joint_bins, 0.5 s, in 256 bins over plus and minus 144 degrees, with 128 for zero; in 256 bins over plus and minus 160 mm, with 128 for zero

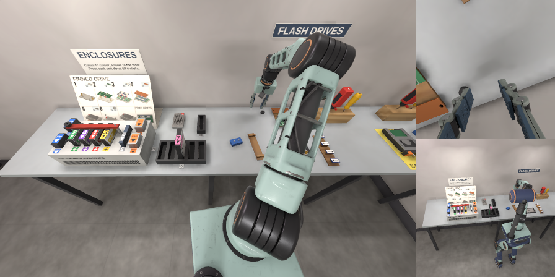R joints 35 52 18 72 -18 47 3, 644 -274 102, 20 -6 -98, 29 96 0, 49. Torso joints 359. Base. Head -9 53. Camera -6 123 688, 60 -9 -79, -15 -99 0

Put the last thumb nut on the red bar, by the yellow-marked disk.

133 136 131 116 128 132 114 91 128 128 128 128 128 128
